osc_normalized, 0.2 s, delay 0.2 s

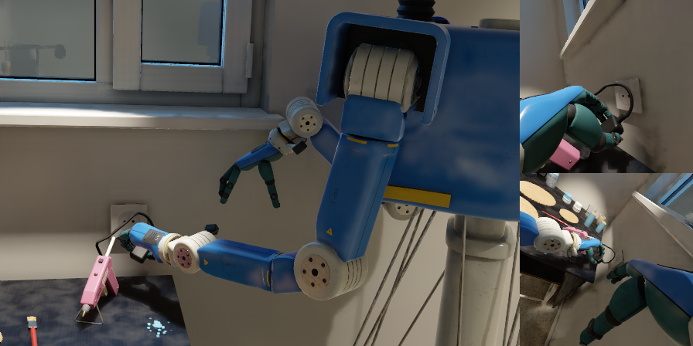R 372 -97 207, 0 0 -100, 99 17 0, 96, tips 15 -12 123, 21 106 124, 4 106 125. L 593 -10 83, 48 -61 -64, -86 -15 -50, 32, tips 15 -23 124, 20 -70 125, 4 -70 125. Camera -49 1266 630, 27 -93 -24, -95 -30 6

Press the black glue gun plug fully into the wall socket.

[0.000, 0.000, 0.000, 0.000, 0.000, 0.000, -1.00, 0.000, 0.000, 0.000, 0.000, 0.000, 0.000, 0.000, 0.000, 0.000, 0.021, -0.026, 0.032, -0.210, 0.028, 0.076, 0.65, 0.000, 0.000, 0.000, 0.000, 0.000, 0.000, 0.000, 0.000, 0.000]
